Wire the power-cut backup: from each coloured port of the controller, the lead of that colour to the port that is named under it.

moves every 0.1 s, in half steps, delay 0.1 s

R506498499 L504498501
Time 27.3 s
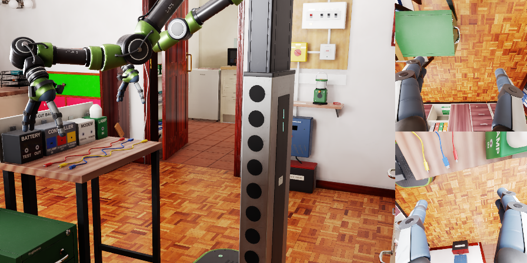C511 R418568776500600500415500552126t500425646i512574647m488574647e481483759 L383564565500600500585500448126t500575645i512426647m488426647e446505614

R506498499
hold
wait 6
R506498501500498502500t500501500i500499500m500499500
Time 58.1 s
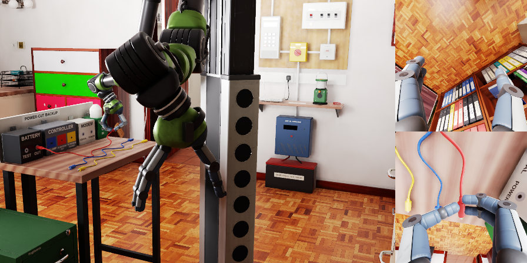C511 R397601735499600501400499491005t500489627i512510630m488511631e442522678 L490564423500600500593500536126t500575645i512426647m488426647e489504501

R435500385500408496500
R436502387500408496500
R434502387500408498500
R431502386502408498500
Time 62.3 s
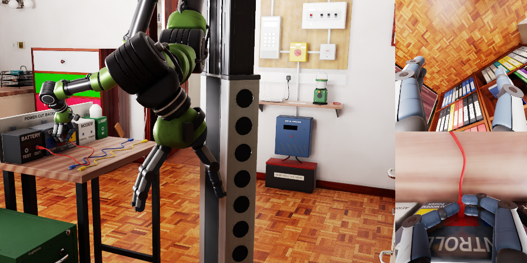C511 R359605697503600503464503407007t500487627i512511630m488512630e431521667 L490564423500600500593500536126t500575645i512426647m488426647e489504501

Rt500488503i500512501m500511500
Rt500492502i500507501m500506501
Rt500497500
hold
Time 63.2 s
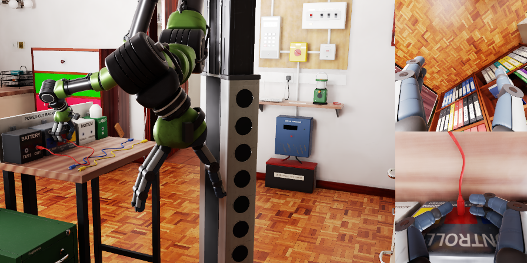C511 R360601697502600503464503407027t500477629i512522631m488522631e434522666 L490564423500600500593500536126t500575645i512426647m488426647e489504501

R564460530500522500500
R583472554498540502500
R594488577496558502500
R598500589496568502500
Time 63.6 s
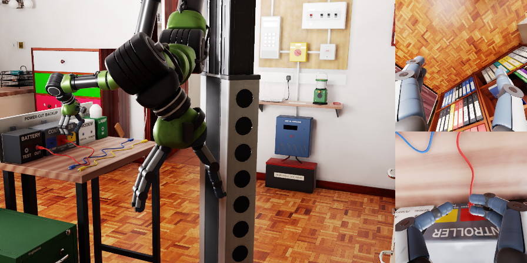C511 R370596702502600502450503413027t500477629i512522631m488522631e444524666 L490564422500600500593500536126t500575645i512426647m488426647e489504501

R598506593496576502500
R596508591498578502500
R594508589498580502500
R594508589499580504500
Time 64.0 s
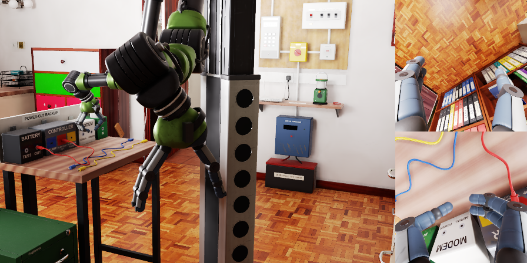C511 R386597718500600499418499443027t500477629i512522631m488522631e447524669 L490564423500600500593500536126t500575645i512426647m488426647e489504501

R594506589499580504500
R596506591499580506500
R596506593501578506500
R594512591501572506500
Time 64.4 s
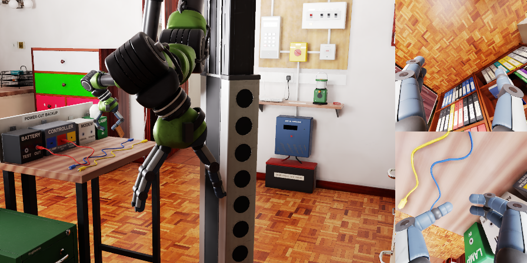C511 R402598733496600499401495487027t500477629i512522631m488522631e448524674 L490564423500600500593500536126t500575645i512426647m488426647e489504501

R588518588502564502500
R572528578502552500500
R552538562502536498500
R532540544500520498500
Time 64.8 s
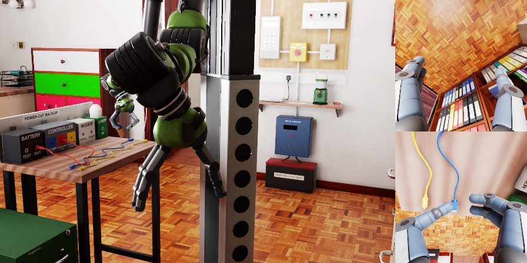C511 R416601747494600501403494523027t500477629i512522631m488522631e447522682 L490564423500600500593500536126t500575645i512426647m488426647e489504501

R517532526500510498500
R508520515
R505510505
hold
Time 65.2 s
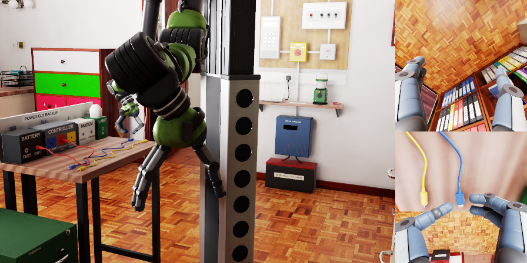C511 R419607752495600501405495530027t500477629i512522631m488522631e446521686 L490563423500600500593500536126t500575645i512426647m488426647e489504501

hold
hold
R500516502
R500534500
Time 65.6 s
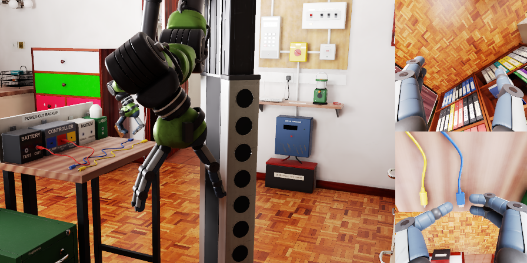C511 R419607752495600502405495530027t500477629i512522631m488522631e446521686 L490564423500600500593500536126t500575645i512426647m488426647e489504501

R500544500
R500544500
R502536502
R502528502
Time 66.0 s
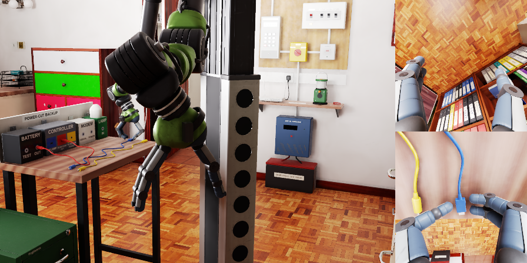C511 R419615752495600501405495529027t500477629i512522631m488522631e444520689 L490564423500600500593500536126t500575645i512426647m488426647e489504501

R502516502
hold
Rt500499502
hold
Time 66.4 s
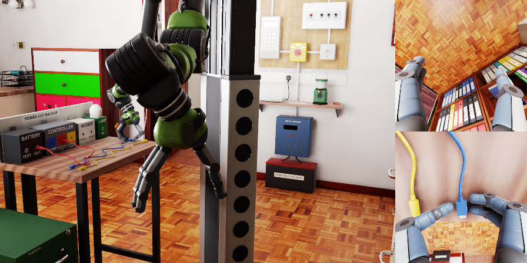C511 R419616752496600502405495530026t500479627i512522631m488522631e443519690 L490564422500600500593500536126t500575645i512426647m488426647e489504501

Rt500498503
hold
Rt500502502i500495500m500495500
Rt500503502
Ri500495500m500495500
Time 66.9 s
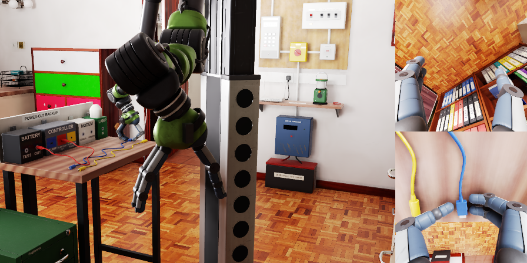C511 R419616752496600502405495530020t500481628i512518631m488518631e443519690 L490564422500600500593500536126t500575645i512426647m488426647e489504501

Rt500503502i500495500m500495500
Rt500503502i500495500m500495500
Ri500495500m500495500
Rt500498502i500495500m500500499
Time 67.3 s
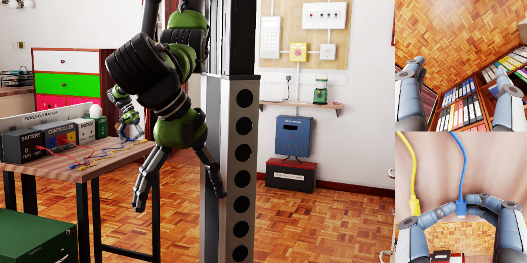C511 R419615752496600502405495530014t500483628i512514631m488515631e443519690 L490564422500600500593500536126t500575645i512426647m488426647e489504501

Rt500501500i500498498m500498498
Rt500505498i500496497m500495497
Rt500509496i500494496m500492496
R496500502t500509496
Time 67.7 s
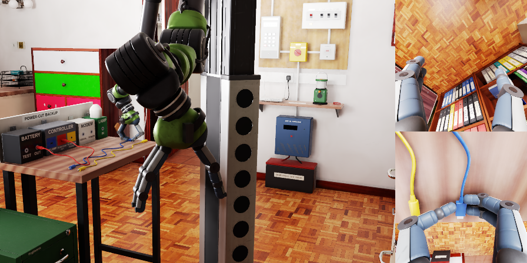C511 R419616752495600502405495530011t500485627i512512630m488514630e443519690 L490564422500600500593500536126t500575645i512426647m488426647e489504501

R492486503i500494497m500492497
R487464506500496502500
R481440510500490502500m500491496
R473414511500482504500i500493497
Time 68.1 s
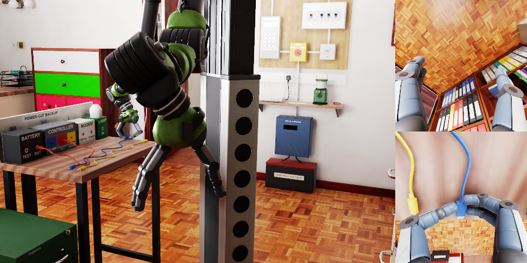C511 R417611752495600502404494527010t500486626i512511630m488514631e444520688 L490563423500600500593500536126t500575645i512426647m488426647e489504501

R465392512501474510500
R454374506502466518500
R445364497503456524500
R436380470501450522500
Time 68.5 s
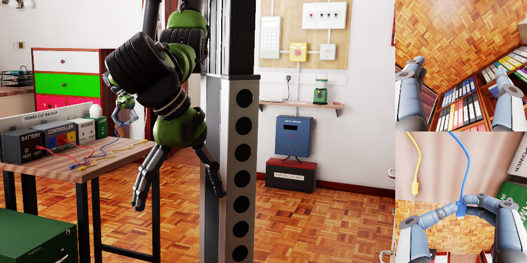C511 R408588753484599501401484506010t500486627i512511630m488514631e446522683 L490564423500600500593500536126t500575645i512426647m488426647e489504501

R429416428500444514500
R424458391499442506500
R423486367500440500500
R424500360501438496500
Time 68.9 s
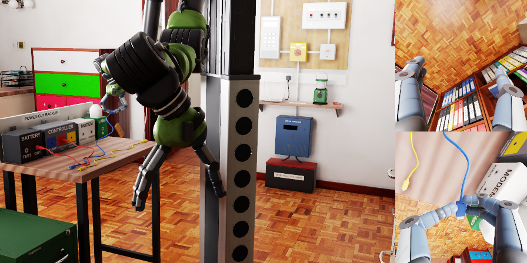C511 R396580738481598496405481477010t500486627i512511630m488514631e449524673 L490564423500600500593500536126t500575645i512426647m488426647e489504501

R424504356501438494500
R424506358503438494500
R424506358503438494500
R424506356503440494500
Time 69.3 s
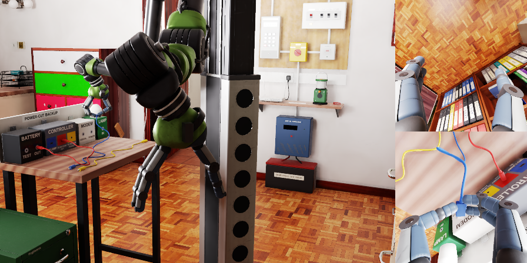C511 R383581713488599493419486443010t500486627i512511630m488514631e452525666 L490564422500600500593500536126t500575645i512426647m488426647e489504501

R424506356503440494500
R422514359503444496500
R420526363505446495500
R427552386504452498500
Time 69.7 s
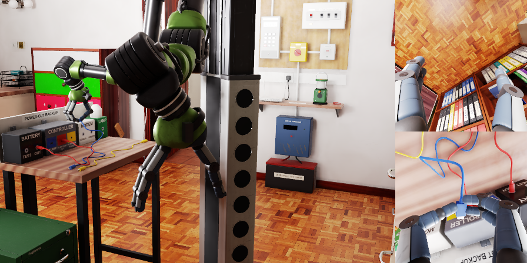C511 R370583689495600493442491419010t500486627i512511630m488514631e448525664 L490564422500600500593500536126t500575645i512426647m488426647e489504501

R438582425504458498500
R453600464502468500500
R467596490500478500500
R476574503
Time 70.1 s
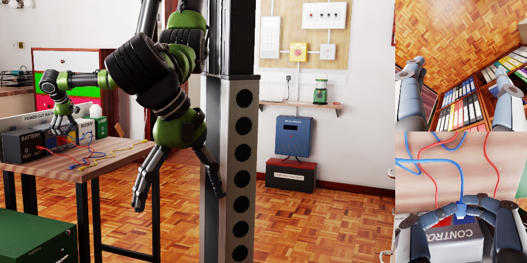C511 R361598679498600495460494408010t500486627i512511630m488514631e440523663 L490564422500600500593500536126t500575645i512426647m488426647e489504501

R483546508
R489524507
hold
R499502504
